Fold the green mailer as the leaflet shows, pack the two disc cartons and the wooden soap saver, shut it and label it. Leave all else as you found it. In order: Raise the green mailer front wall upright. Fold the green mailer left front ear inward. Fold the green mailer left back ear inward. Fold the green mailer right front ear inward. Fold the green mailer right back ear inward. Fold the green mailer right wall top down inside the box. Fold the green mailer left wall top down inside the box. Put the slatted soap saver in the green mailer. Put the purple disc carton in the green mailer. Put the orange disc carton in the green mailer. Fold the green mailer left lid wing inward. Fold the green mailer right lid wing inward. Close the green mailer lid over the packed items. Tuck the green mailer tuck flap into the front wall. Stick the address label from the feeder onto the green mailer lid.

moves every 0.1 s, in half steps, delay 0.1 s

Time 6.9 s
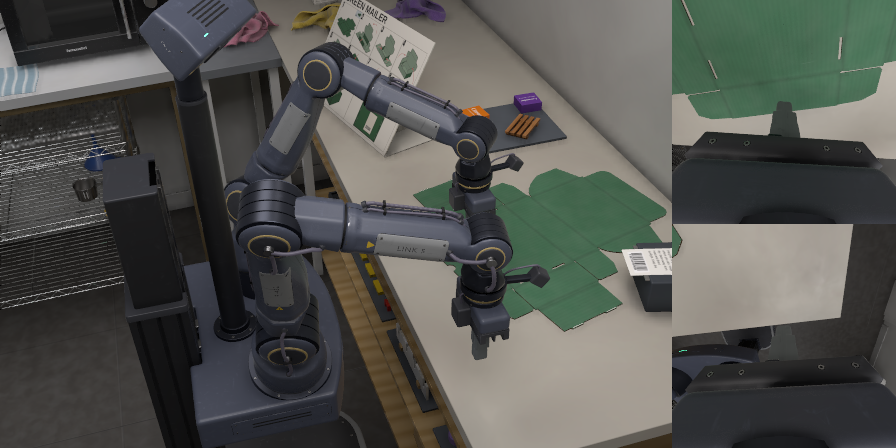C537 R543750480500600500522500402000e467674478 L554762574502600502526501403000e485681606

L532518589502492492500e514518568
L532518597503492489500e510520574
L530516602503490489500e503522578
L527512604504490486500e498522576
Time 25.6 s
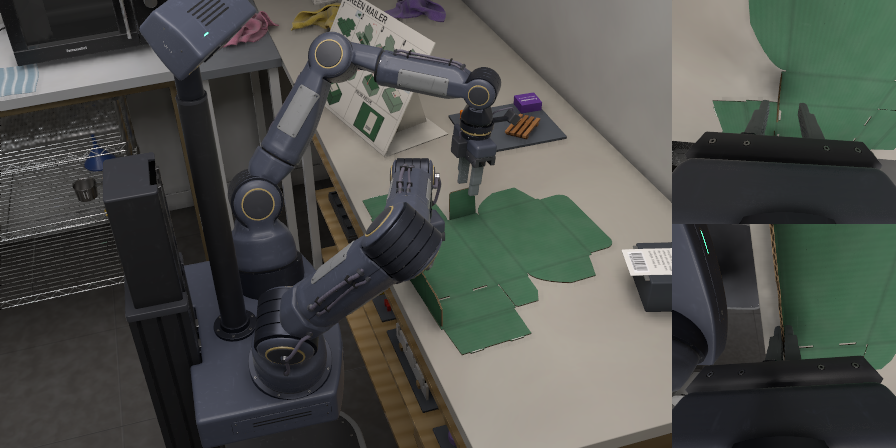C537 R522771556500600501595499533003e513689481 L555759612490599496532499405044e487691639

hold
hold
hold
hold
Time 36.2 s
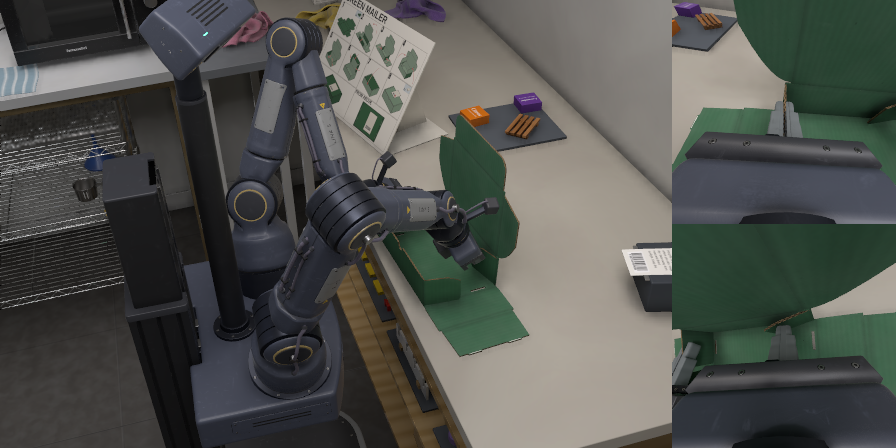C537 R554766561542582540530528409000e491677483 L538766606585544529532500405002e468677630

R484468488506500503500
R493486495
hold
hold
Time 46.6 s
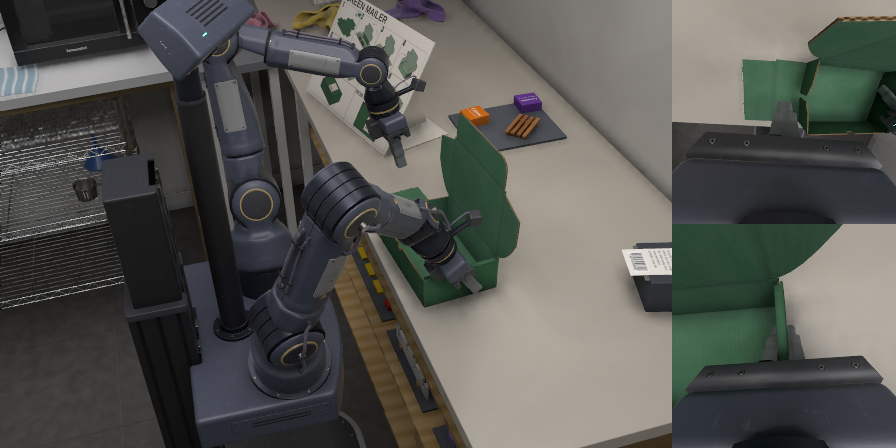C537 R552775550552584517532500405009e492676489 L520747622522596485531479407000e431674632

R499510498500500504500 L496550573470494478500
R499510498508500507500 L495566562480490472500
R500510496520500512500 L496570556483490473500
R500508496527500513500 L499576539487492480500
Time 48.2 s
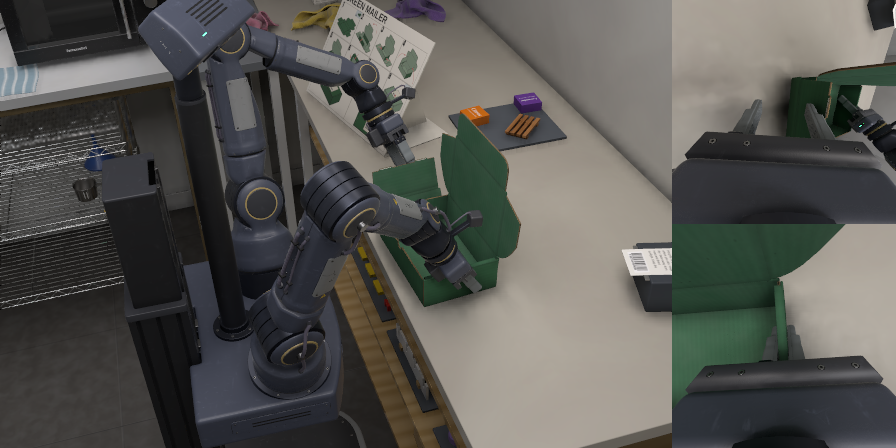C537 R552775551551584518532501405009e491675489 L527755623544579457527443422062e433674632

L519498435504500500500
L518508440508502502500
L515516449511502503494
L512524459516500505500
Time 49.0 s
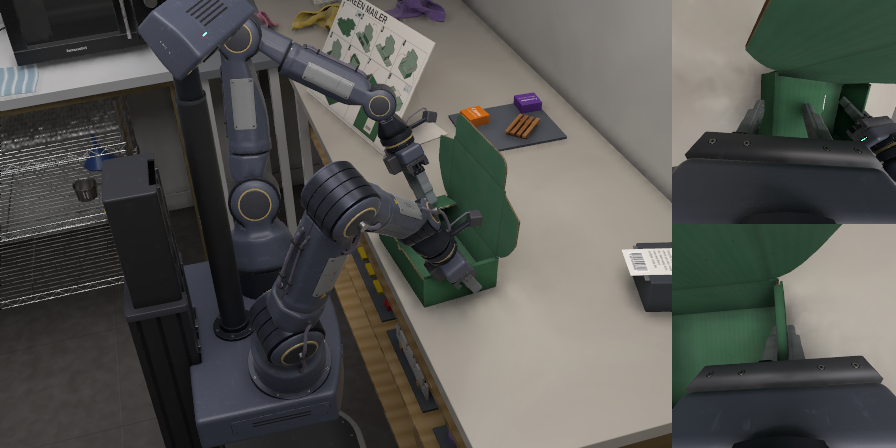C537 R552775551551584518533500405009e491675489 L533760602538588473529461413055e443674634

L500528500538496500494
L501530502538496495500
L502536504538496491495
L502544504533498482500
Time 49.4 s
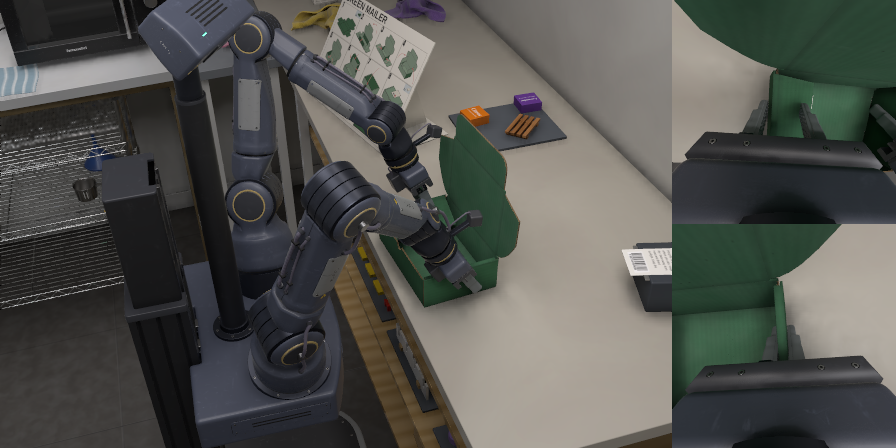C537 R552775551551584518532500405009e492675489 L534766601538592499531486406045e450673631

L502542504526498477460
L499526503514500483500
R499508498 L500514496502502492500
L499514498
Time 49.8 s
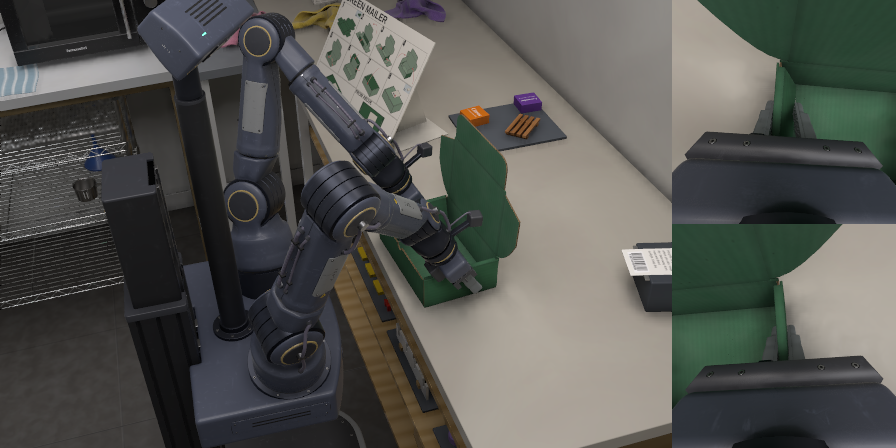C537 R552776550551584517532500405009e492675489 L534773603550585517532500405026e456673627

L498514501501500502500
L497514504
L497514506
L495514507
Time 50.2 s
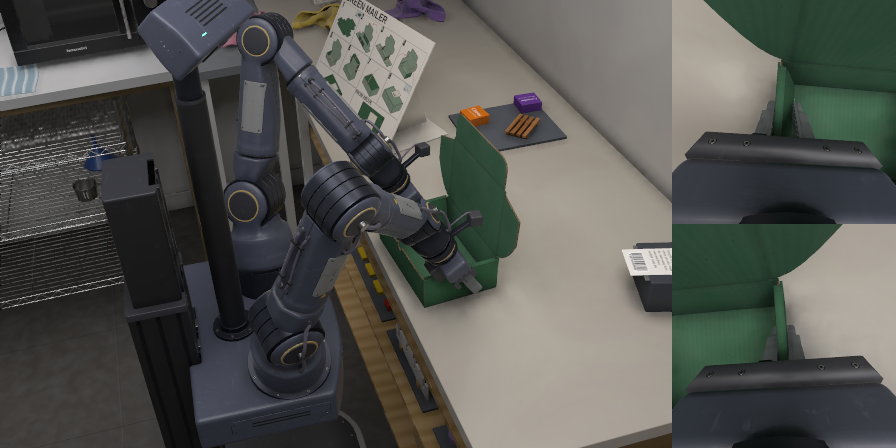C537 R552776550551584517532500405009e492675489 L534772603551584516532499405023e455673627

L496514509
L496514509
L496516509
L495522507
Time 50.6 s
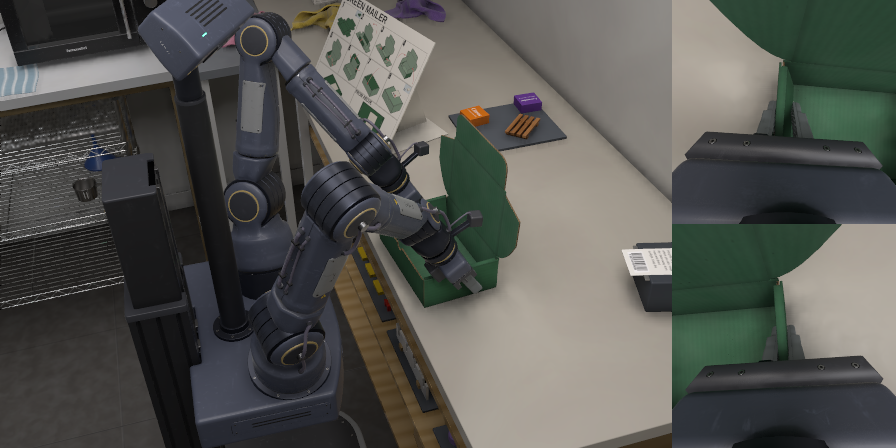C537 R552776550551584517532500405009e492675489 L534772603552584515532497405021e454673627

L495530507
L495540507
L495546507
L495548507
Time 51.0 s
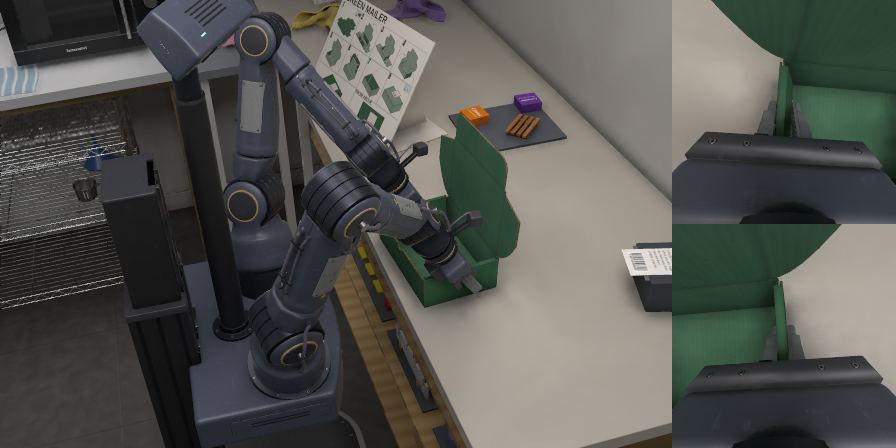C537 R552776550551584517532500405009e492675489 L534773603553583516532498405020e454673627

hold
L497538506500502509490
R500508500 L500530500498502508494
L499522498498502505495
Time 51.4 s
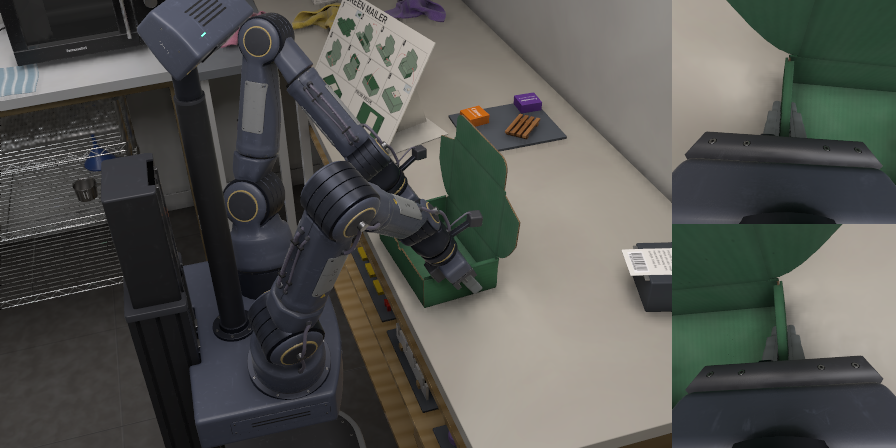C537 R552776550551584517532500405009e492675489 L533775605552583518532500405010e456673626

L500514500497502504495
L502512499497502504495
L502510499
hold
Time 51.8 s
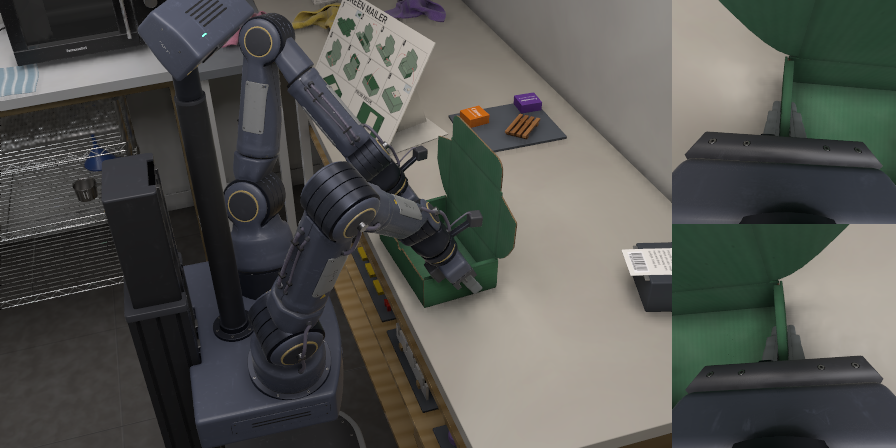C537 R552776550551584517532500405009e492676489 L533775605552584518532500405009e456673626

hold
R500508500499500503517 L501510497497500504517
hold
hold
hold
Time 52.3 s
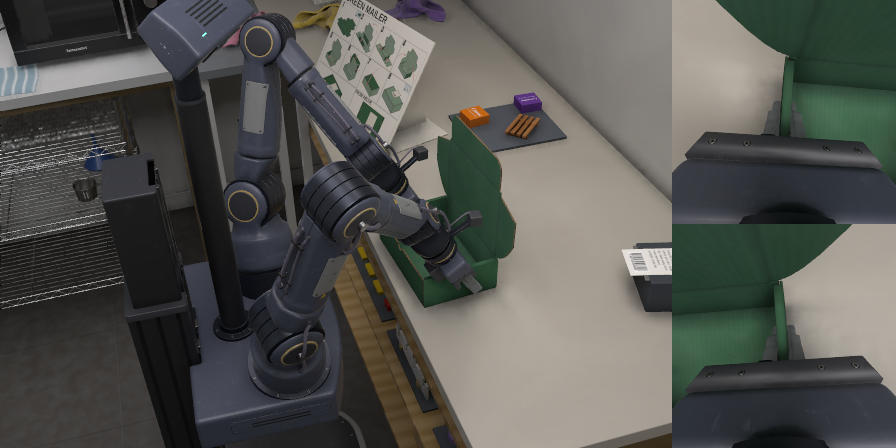C537 R552776550551584517532500405016e492675489 L533775605551584518532501405009e456673626

hold
L501506502
hold
hold
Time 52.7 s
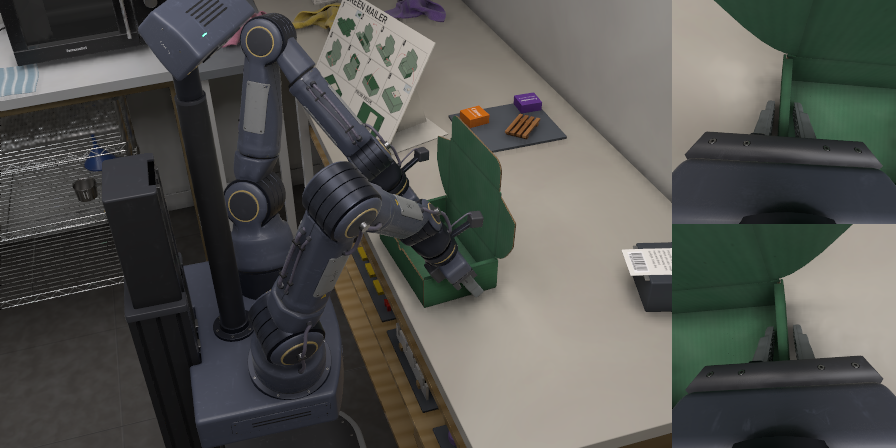C537 R552776550550585517533500405026e492676489 L533776604550585516531500405026e456673627

hold
R502500499 L502502504
R502492499e504490503 L502492504e504490498
R504478498e504476503 L502480504e505476497
R502464499e503464501 L499464503e504462498
R499450498e496456497 L496450500e495456503
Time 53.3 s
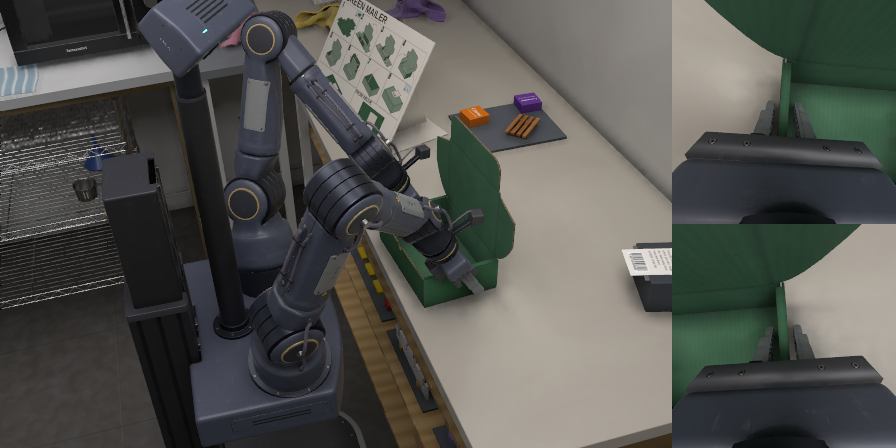C537 R552774550550585517532500405026e492673489 L534774604550585517532500405026e457671626

R497444499e493454495 L496444500e491456505
R499448498e496456497 L498450501e496456502
R499456498e500456500 L500456500e502456499
R499458498e503456501 L500458500e502456499
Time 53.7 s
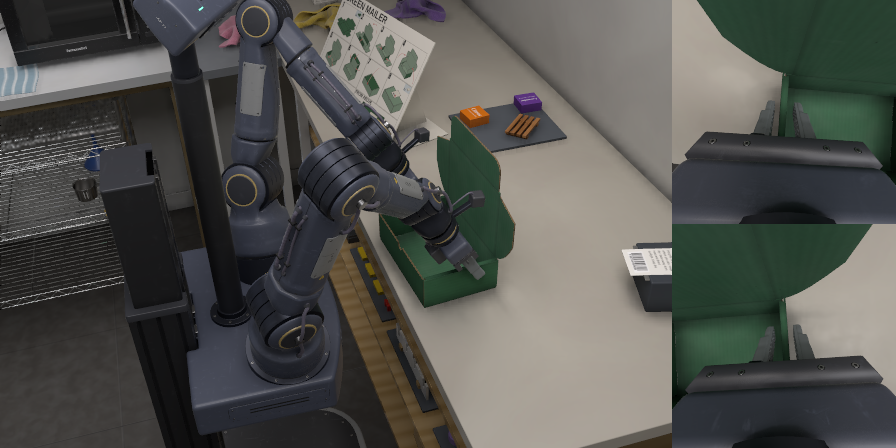C537 R552764550550585517532500405026e491664489 L533763605550585517532500405026e455662627

R498458501e503458501 L498458501e502458499
R498456501e503458501 L497456499e500458500
R498458501e501458502 L497458499e502458499
R497460499e501458502 L497460499e502458499
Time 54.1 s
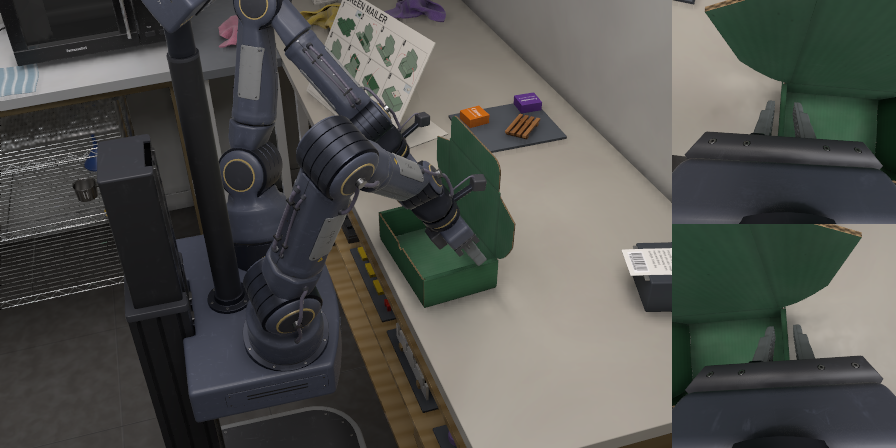C537 R552755550550585517532500405026e491655489 L534755604550585517532500405026e455653627

R497460499e503460501 L498460501e503460501
R499458498e502458499 L500458500e503458501
R499458498e503458501 L500458500e502458499
R497462499e504460503 L497462499e505458497
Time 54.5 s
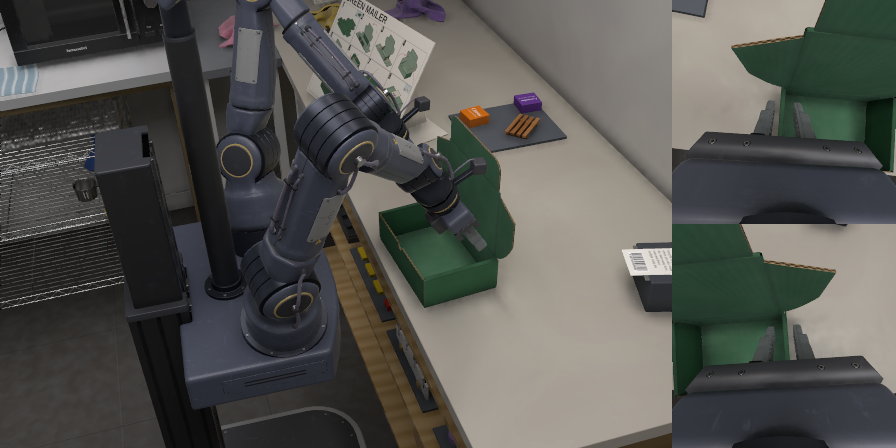C537 R552746550550585517532500405026e491646489 L534746605550585517532500405026e456644627

R498470501e510460506 L497470499e512460496
R498486501e508476507 L497486499e510476497
Re504494503
hold
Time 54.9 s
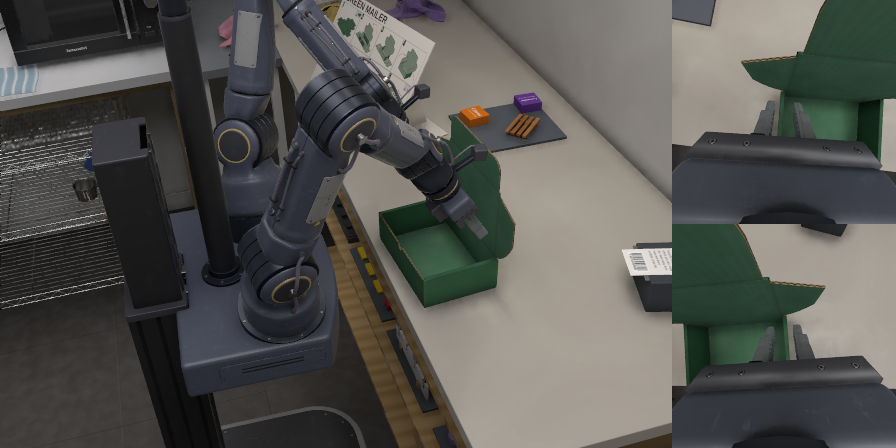C537 R552740550550585517532500405026e493639490 L534740604550585517532500405026e457636626

R497496499
hold
hold
B499502497
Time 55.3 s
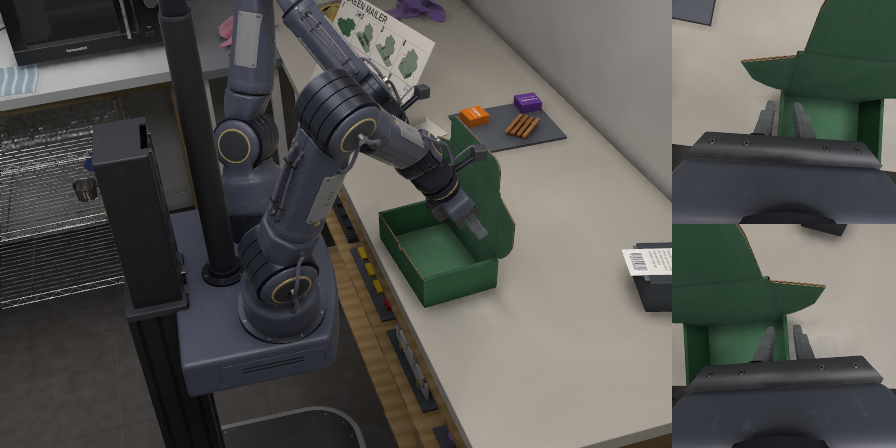C537 R552740550550585517532500405026e492639489 L534740604550585517532500405026e457636626

B496506490
B493512479
B490517469
B486523460
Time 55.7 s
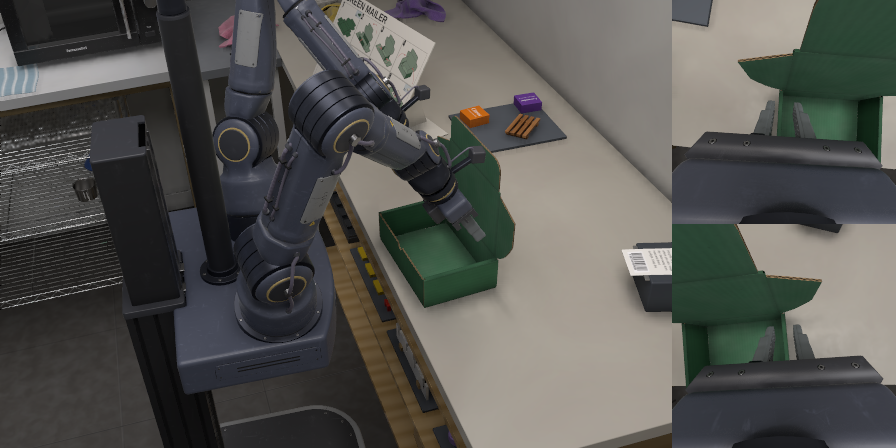C537 R550740549550585515529500404026e489639490 L533740603550585516529500404026e457636628

B483528452
B481533443
B479537435
B478540431
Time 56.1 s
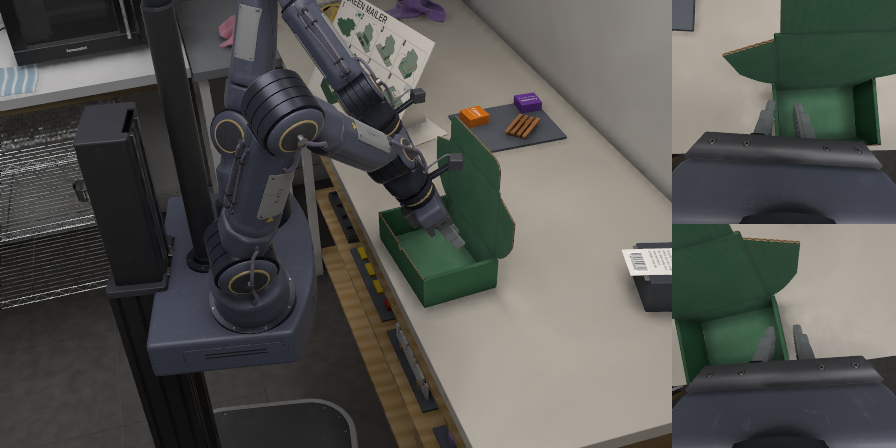C537 R540740543552585508516500401026e471639493 L530740599552585508516500401026e459636634

B477543426
B476545423
B474548418
B473549416
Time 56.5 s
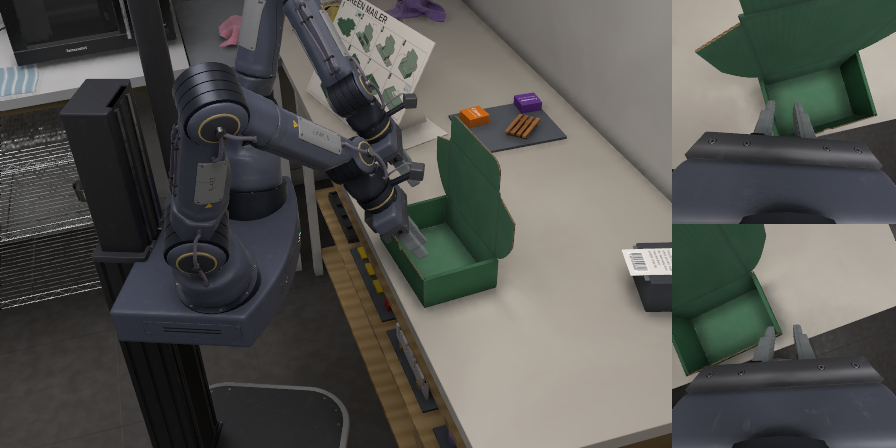C537 R523740537553585497495500400026e445639503 L526740594553585497494500400026e463636643

B473549415
B474548417
B476546422
B476544425
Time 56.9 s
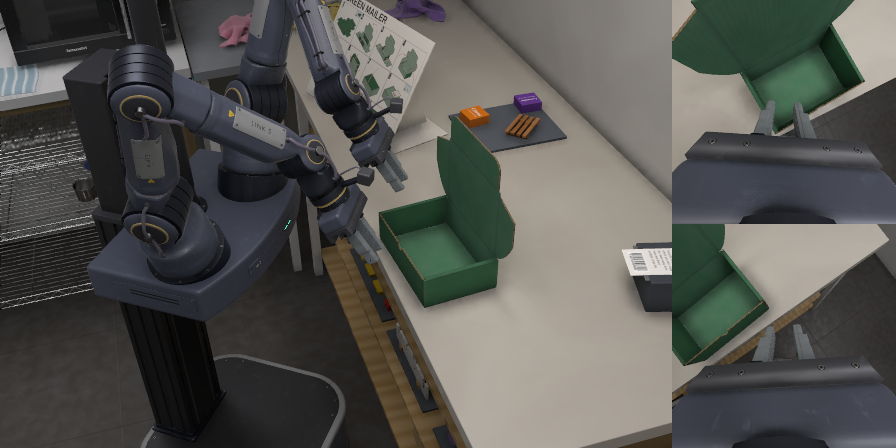C537 R502740535550585484470500405026e418639521 L518740590550585484470500405026e470636653

B477541429
B479538434
L498498501 B481534441
B483529449
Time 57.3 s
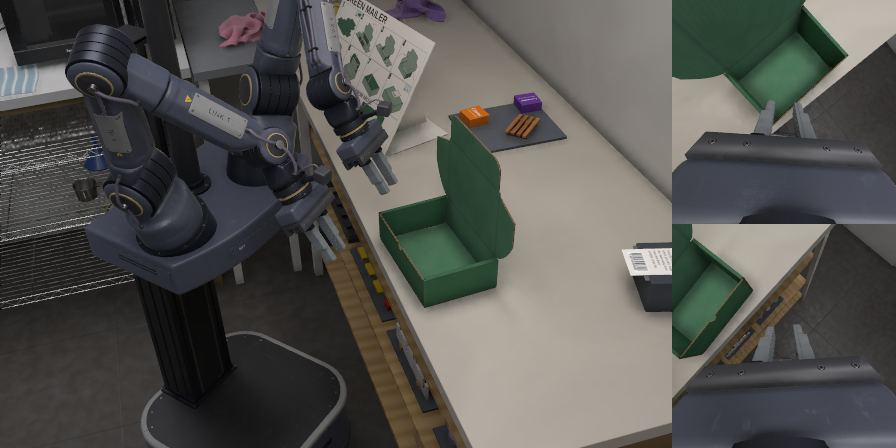C537 R484740538546585474451500413026e399639542 L512740588546585474451500413026e478636659

B486524458
B489520466
B492514475
B495508485
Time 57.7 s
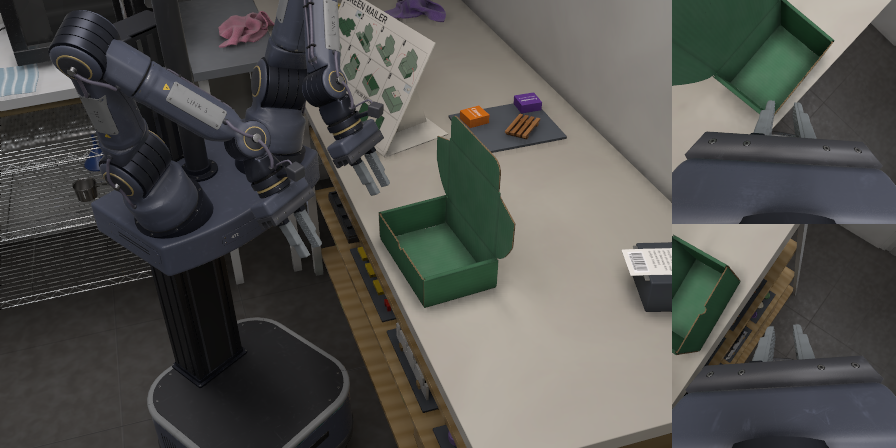C537 R474740541542585468440500420026e390639556 L508740587542585468440500420026e483636662

hold
hold
hold
hold
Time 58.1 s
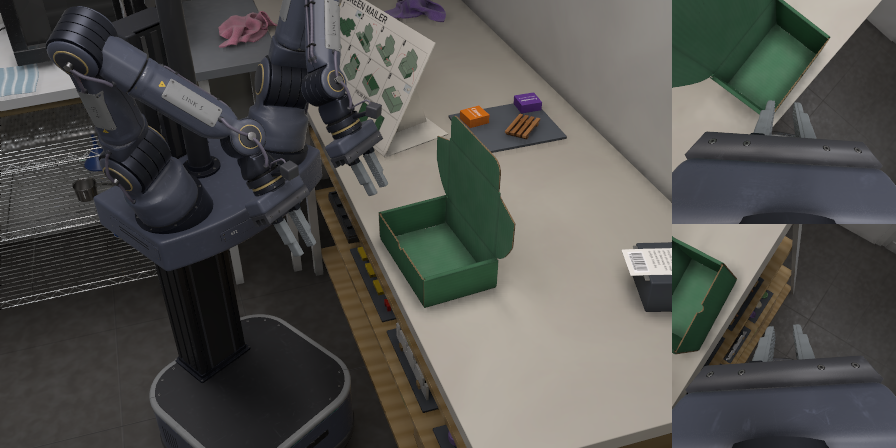C537 R472740542541585467438500422026e388639559 L507740587541585467437500422026e484636663

hold
L501510556503482510509
L504520609508464519517
L507524635507456521500
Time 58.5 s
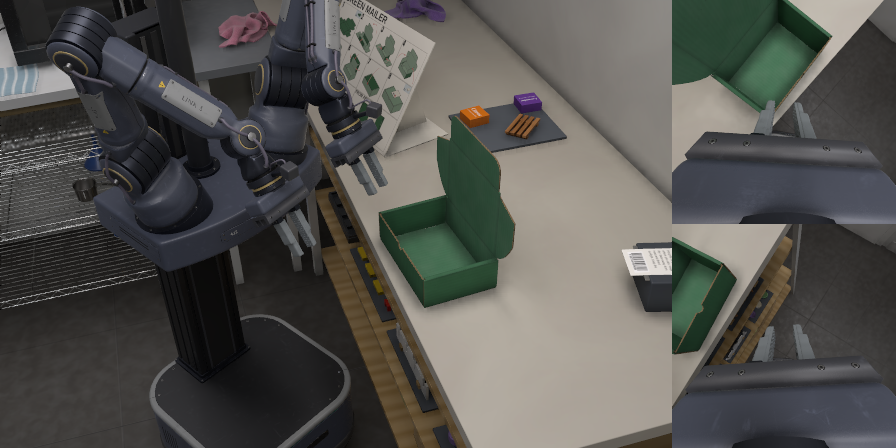C537 R472740542541585467438500422026e388639559 L507741590540586470441499419026e484636665

L505526636508454523516
L509526634508454523500
L514524631508454523508
L531522624508456523500
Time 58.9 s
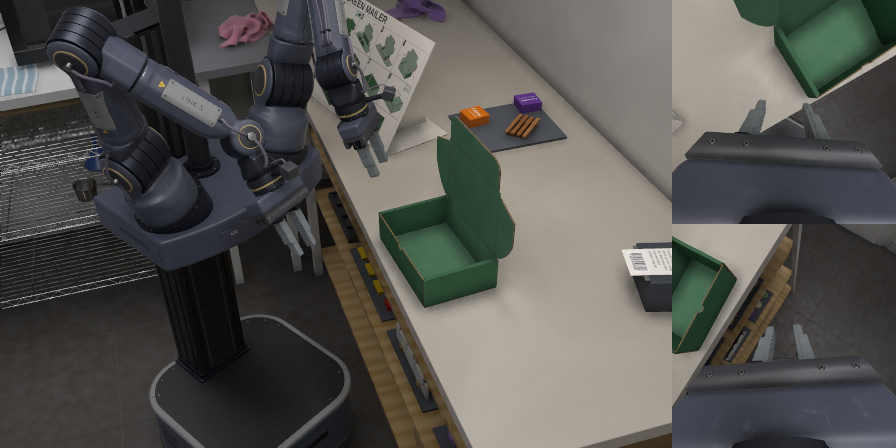C537 R472740542541585467438500422026e388639559 L509746618533593486470496405052e480637681

L548522615507456521505
L572518595505460518500
L593514579503464514503
L610510565501466511500
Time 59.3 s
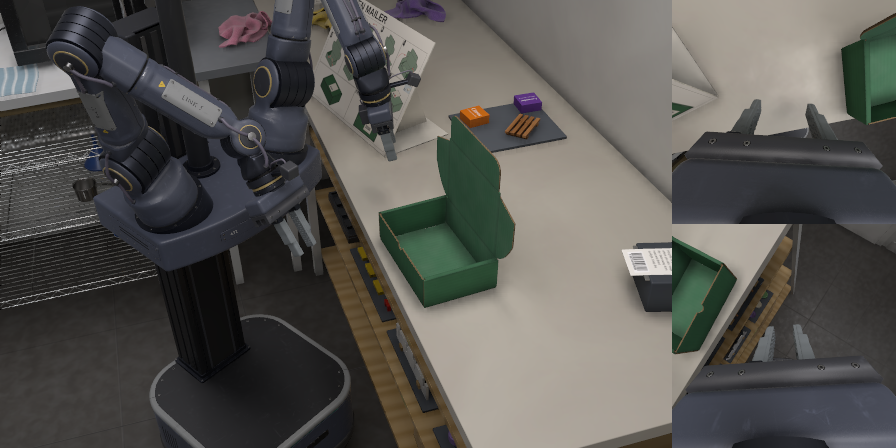C537 R472740542541585467438500422026e388639559 L519751642520598498501498400065e476637687

L613508550499470507504
L620506545499472507500
L619506543499474507503
L617508544498474505500
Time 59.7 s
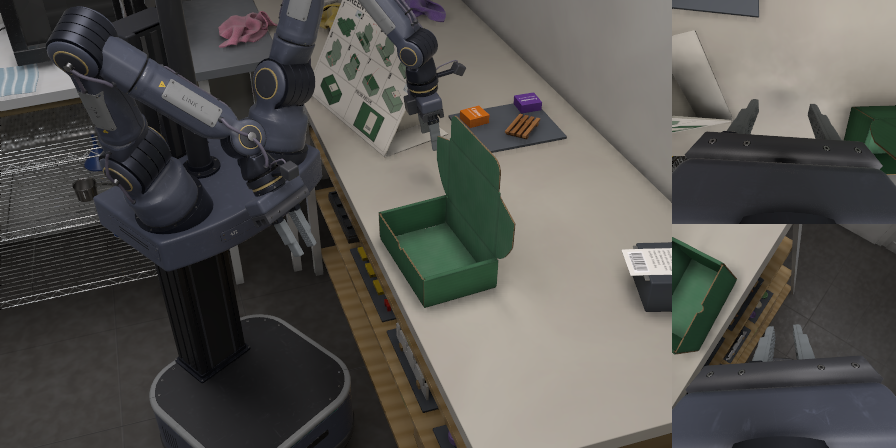C537 R472740542541585467438500422026e388639559 L543753654512599502525499403072e487638677

L616508546498472505503
L613508550497470506500
L611508554497470506500
L605508564497468504500
